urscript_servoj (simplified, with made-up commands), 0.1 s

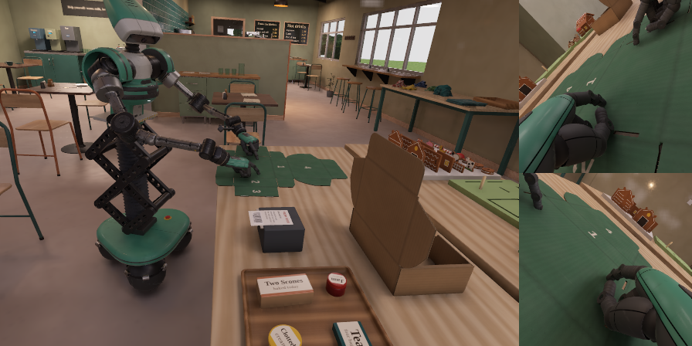R joints 45 33 -31 57 80 -39 -46, 673 -269 788, 26 17 -95, 81 49 31, 0, tips 33 78 94, 26 112 120, 5 40 64, -10 38 58, -22 37 55. L joints 50 19 -57 71 36 -32 11, 636 -6 788, 26 -17 -95, -78 54 -31, 0, tips 33 -78 95, 30 -113 120, 6 -40 64, -10 -37 59, -22 -37 55. Torso joints 254. Base. Camera 934 -1395 1315, -16 91 -39, 98 20 5
right: servoj([0.7857, 0.5738, -0.5358, 1.0000, 1.4005, -0.6881, -0.8109])
right: rq_move(255)
right: set_thumb([0.033, 0.078, 0.094])
right: set_index([0.026, 0.112, 0.120])
right: set_middle([0.005, 0.040, 0.064])
right: set_ring([-0.010, 0.038, 0.058])
right: set_little([-0.022, 0.037, 0.055])
left: servoj([0.8788, 0.3283, -0.9976, 1.2367, 0.6357, -0.5665, 0.1833])
left: rq_move(255)
left: set_thumb([0.033, -0.078, 0.095])
left: set_index([0.030, -0.113, 0.120])
left: set_middle([0.006, -0.040, 0.064])
left: set_ring([-0.010, -0.037, 0.059])
left: set_little([-0.022, -0.037, 0.055])
set_torso([0.254])
set_base([0.000, 0.000, 0.0000])

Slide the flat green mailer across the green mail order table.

right: servoj([0.7188, 0.6224, -0.5684, 1.1536, 1.3222, -0.6856, -0.6745])
right: set_index([0.027, 0.104, 0.123])
right: set_middle([0.005, 0.040, 0.063])
right: set_little([-0.021, 0.037, 0.055])
left: servoj([0.8777, 0.4236, -1.0221, 1.3052, 0.7806, -0.5766, 0.0790])
left: set_index([0.028, -0.104, 0.123])
left: set_little([-0.022, -0.037, 0.054])
set_base([0.000, 0.000, 0.0005])
